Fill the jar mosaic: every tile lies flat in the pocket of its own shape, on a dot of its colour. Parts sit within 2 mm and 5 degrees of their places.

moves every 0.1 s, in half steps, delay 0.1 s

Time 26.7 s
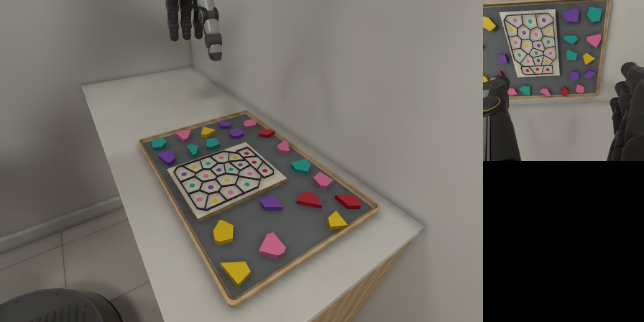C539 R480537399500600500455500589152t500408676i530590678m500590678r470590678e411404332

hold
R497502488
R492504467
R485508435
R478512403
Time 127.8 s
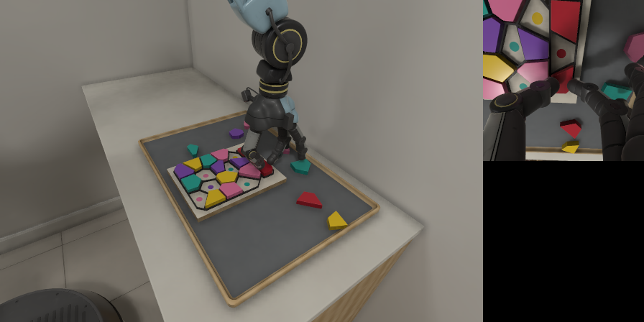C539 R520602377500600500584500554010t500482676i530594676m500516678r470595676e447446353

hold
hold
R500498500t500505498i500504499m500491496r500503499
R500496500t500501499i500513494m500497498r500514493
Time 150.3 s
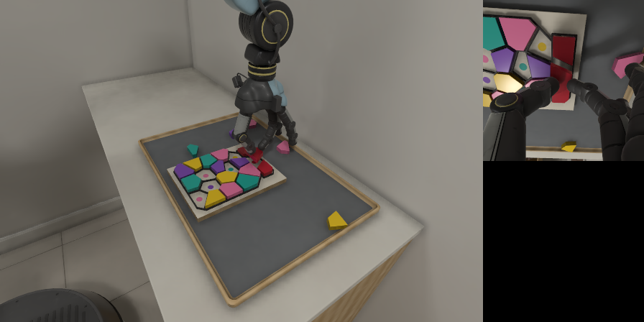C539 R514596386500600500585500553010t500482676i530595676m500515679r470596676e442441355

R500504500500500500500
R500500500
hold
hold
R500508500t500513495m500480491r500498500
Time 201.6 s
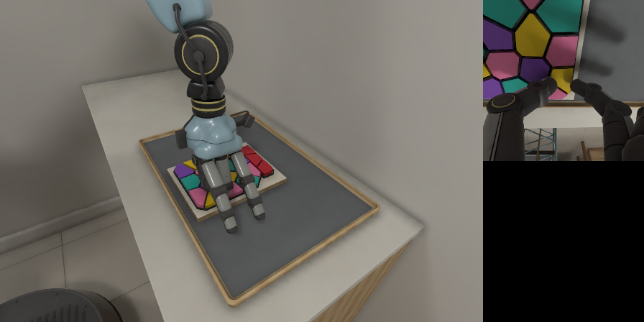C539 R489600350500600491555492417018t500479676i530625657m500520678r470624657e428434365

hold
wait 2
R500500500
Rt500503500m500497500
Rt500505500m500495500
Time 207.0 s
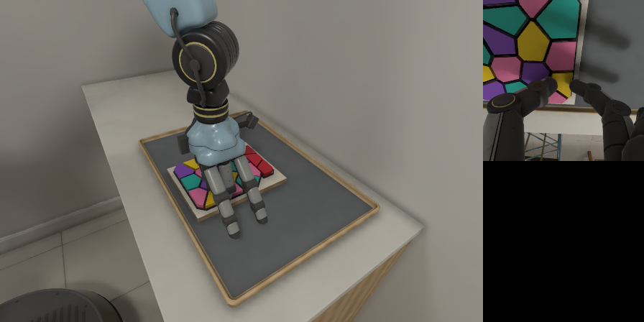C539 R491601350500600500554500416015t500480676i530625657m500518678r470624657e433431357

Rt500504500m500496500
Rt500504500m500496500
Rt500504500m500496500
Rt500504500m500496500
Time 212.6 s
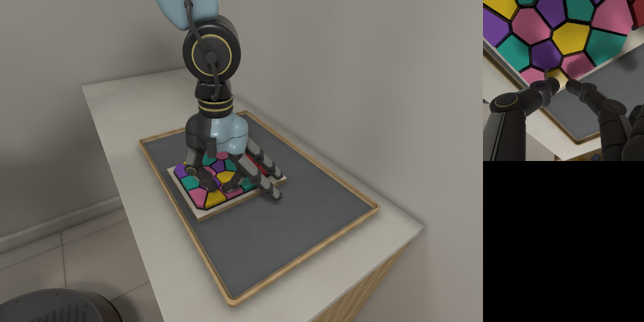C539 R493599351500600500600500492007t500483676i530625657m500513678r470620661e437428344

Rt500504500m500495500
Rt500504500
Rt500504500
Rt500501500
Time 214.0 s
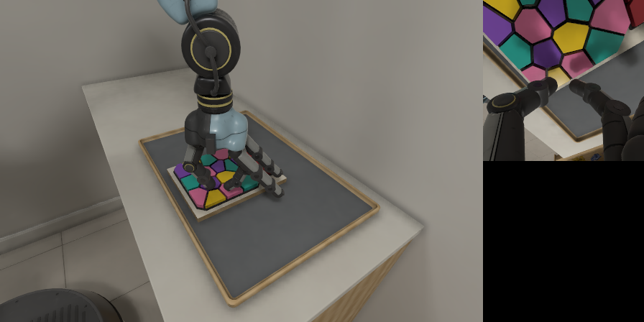C539 R493596351500600500600500492019t500478676i530622659m500520678r470624658e435426344

R500470500i500503497
R500476500i500503497
R500490500i500503497
R500502500i500503497
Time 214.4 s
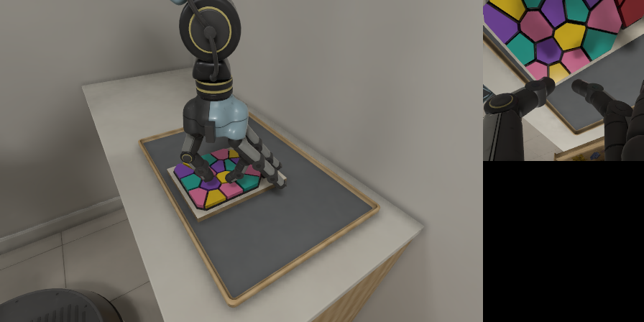C539 R493590351500600500600500492024t500475676i530619662m500522678r470625657e432423343

Ri500503497
hold
Ri500505496
hold
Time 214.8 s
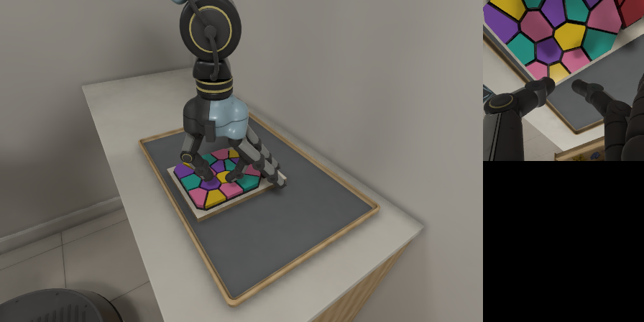C539 R493591351500600500600500492024t500475676i530616665m500522678r470625657e432423343

R498510496504502501500i500506495
R496528492516502499500i500505496e529508457
R497540488520502497500i500504496e539514442
R497538490
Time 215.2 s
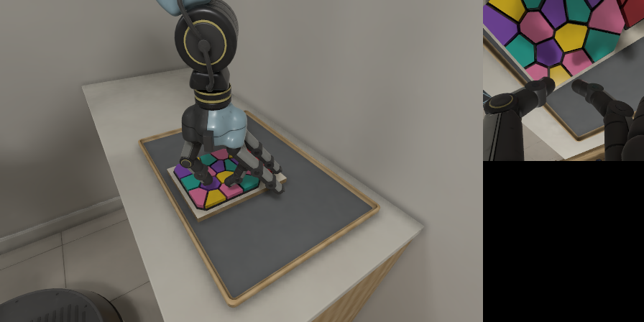C539 R492595350501600507600500491024t500475676i530622659m500522678r470625657e435424340

R497528498
R498516503502500501500
hold
hold
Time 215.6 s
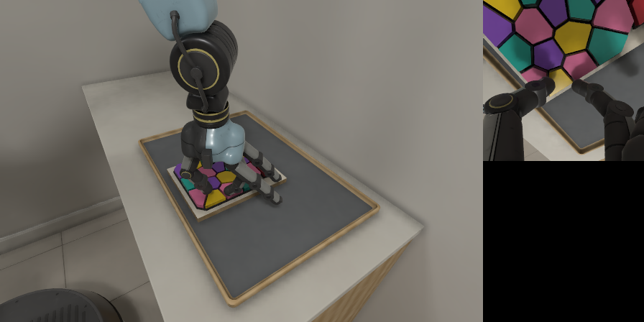C539 R492600350501599510600500490024t500475676i530624657m500522678r470625657e440427335

hold
hold
R500504500
R500508500
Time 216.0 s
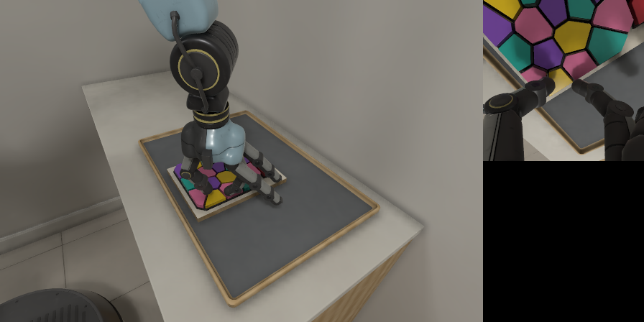C539 R492600350501599510600500490024t500475676i530624657m500522678r470625657e440427335

R500510503
R500510500
R500508500
R500500500
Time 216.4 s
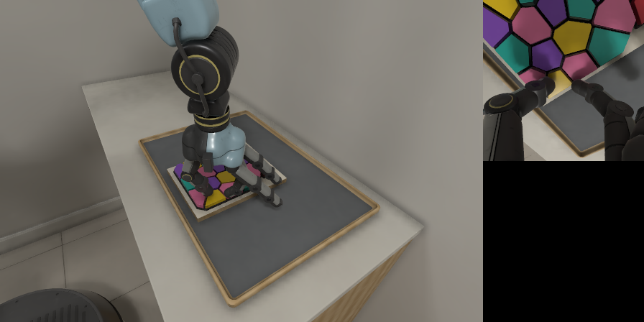C539 R492601350501599510600500490023t500475676i530624657m500522677r470625657e441428335

hold
Rm500501501
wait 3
Rt500501500m500499500
Rt500505500m500496500
R498500499m500495500
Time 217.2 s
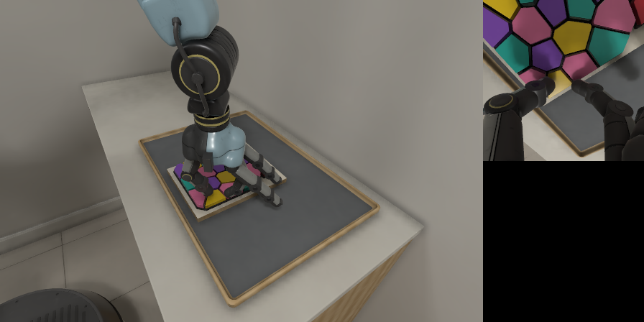C539 R492601350501599510600500490023t500475676i530624657m500522678r470625657e441428335

Rt500505500
Rt500505500m500495500
Rt500504498i500499501m500493497r500498501
Rt500510496i500494505m500485494r500495505
Rt500514494i500493506m500478490r500493506
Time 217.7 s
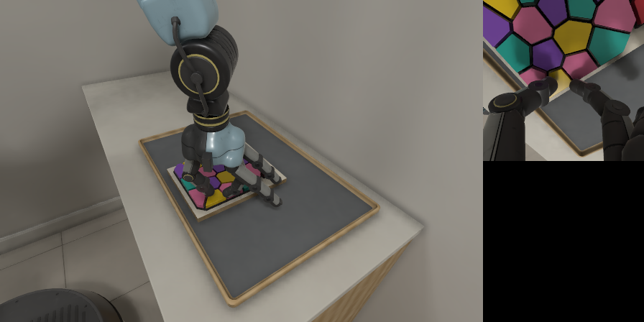C539 R492601350501599510600500490016t500479677i530624657m500519679r470624658e441428335

Ri500492506r500492506
Ri500492506m500485493r500492506
R504500501i500492506m500495498r500492506
Ri500492505r500492505
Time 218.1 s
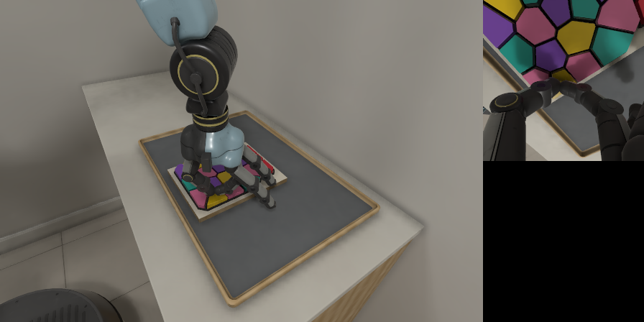C539 R491601350501599510600500490000t500484674i530615664m500503672r470615665e441428335

Ri500492505r500492505
Ri500492505r500492505
R500500500500500500500i500492505r500492505
Ri500492504r500493504
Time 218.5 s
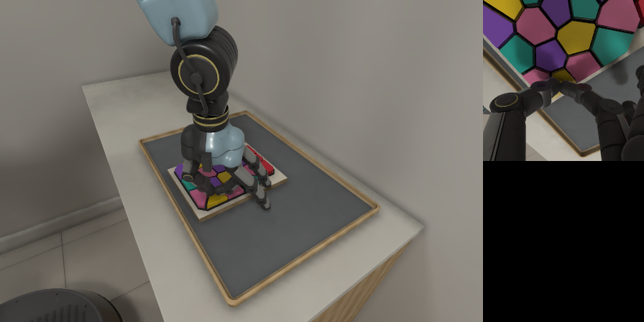C539 R491601350500599510600501490000t500484674i530605671m500503672r470605671e441428335

Ri500493503
Rt500508496i500495502m500496498
Ri500497502r500498501
Rt500504498i500493503m500501500r500495502
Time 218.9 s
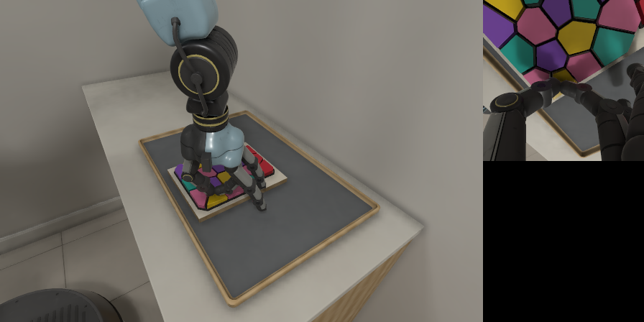C539 R491601350500599510600501490000t500485674i530596675m500504672r470599675e441428335

Rt500494502i500499500m500513506r500499500
Ri500530480m500509506r500528481
Rm500505505
Ri500524484m500499501
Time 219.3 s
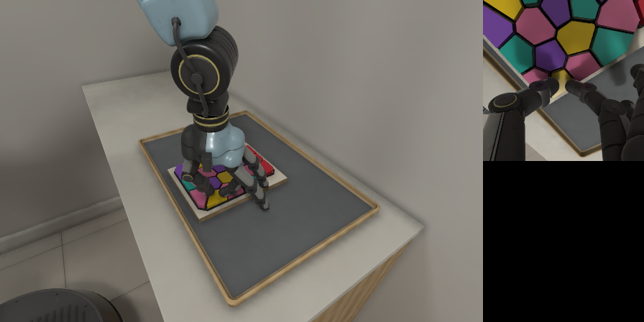C539 R491601350500599510600501490009t500481675i530610668m500513677r470612667e441428335

Rm500497500
Rm500496500
Rm500496500
Rt500501500m500499500
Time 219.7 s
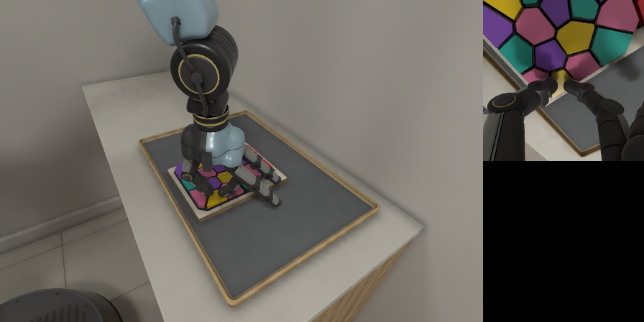C539 R491601350501599510600500490007t500479676i530625657m500509678r470625657e441428335

Rt500507498i500498502m500492496r500497502
Rt500513495i500494505m500484492r500494505
Rt500514494i500491508m500482490r500493506
Rt500509497i500492506m500490495r500492506
Rt500496502i500505495m500515504r500505496
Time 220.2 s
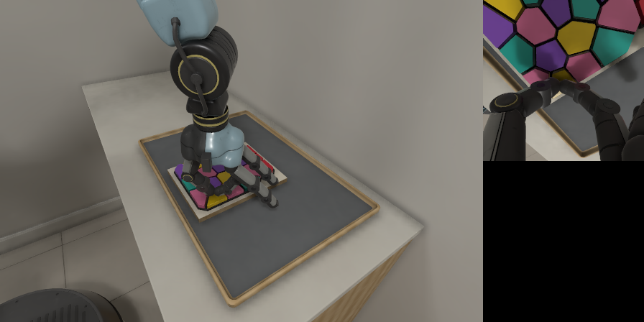C539 R491601350500599510600501490000t500484674i530619662m500502675r470620661e441428335

R503496500t500492502m500519504
R500492500t500490501m500520503
R500486500t500488500m500516501
R497476505500496500500t500488500m500513500r500501499
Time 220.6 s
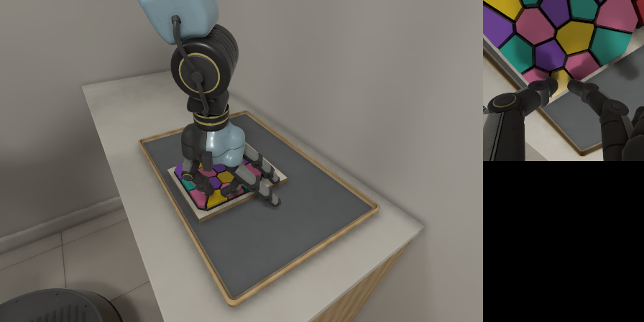C539 R491600350501599510600500490017t500478676i530623658m500519678r470624658e440428335

R493462513498488499500t500488500m500512500
R487450528497474498500t500491500
R482444546495460497500m500505500
R475438563495446497500
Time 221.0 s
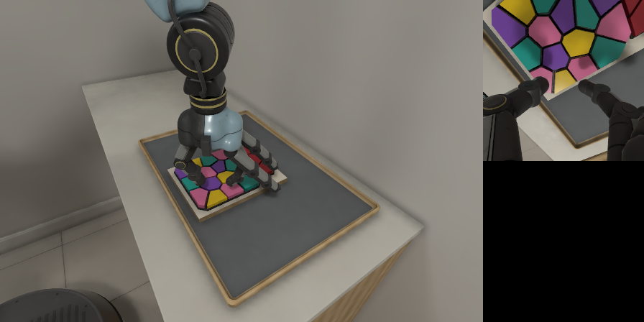C539 R490593353501600509600499500045t500465676i530624657m500533678r470623658e435423336

R469436574493434495500r500502498
R468436580492428497500
R466438582492426497500
R470444577492430497500
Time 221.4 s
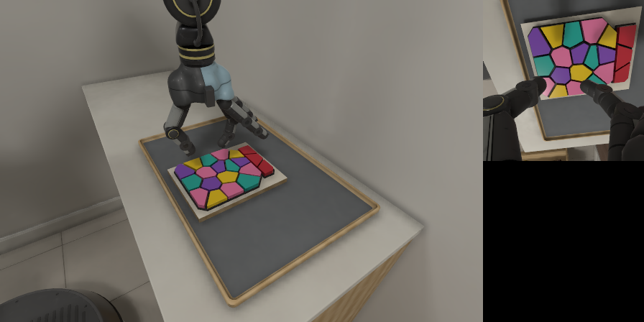C539 R484580368500600505590497544050t500462676i530624657m500535678r470623659e423415341

R471452568494438498500
R479464554496454499500
R484476536497468500500
R492486519499482502500
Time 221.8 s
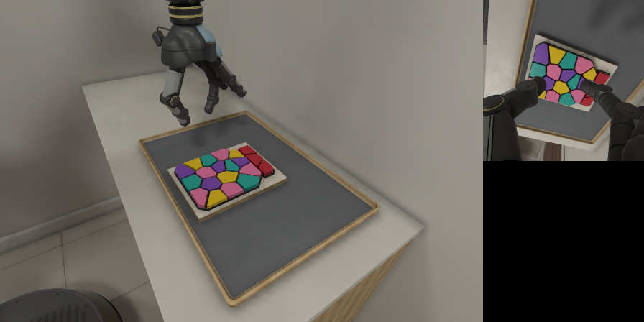C539 R478569382501600501561499579050t500462676i530624657m500536678r470623659e415411344

R497494508
hold
hold
hold
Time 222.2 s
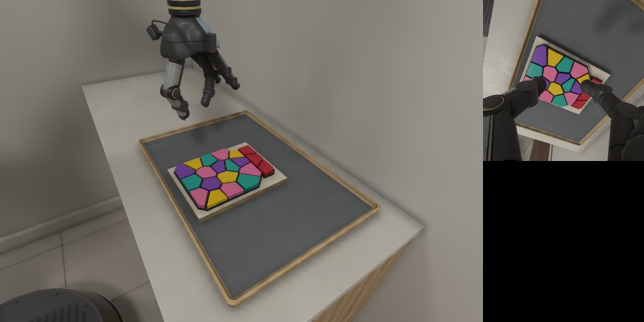C539 R477568385500600500554500584050t500462676i530624657m500536678r470623659e414410344

hold
hold
hold
hold
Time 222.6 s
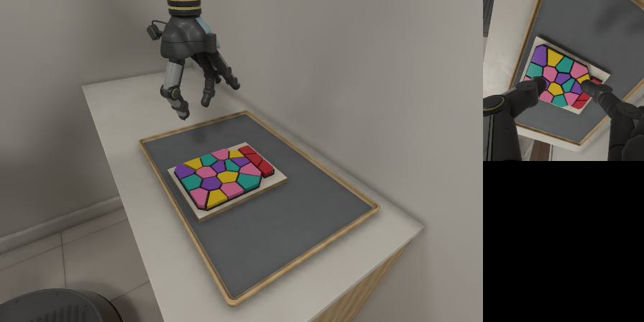C539 R477568385500600500554500584050t500462676i530624657m500536678r470623659e414410344

hold
hold
hold
hold
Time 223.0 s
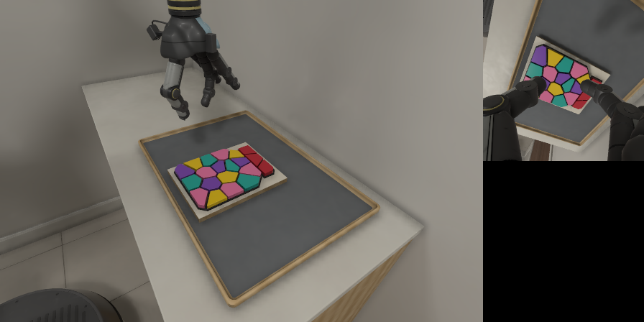C539 R477568385500600500555500584050t500462676i530624657m500536678r470623659e414410344

done
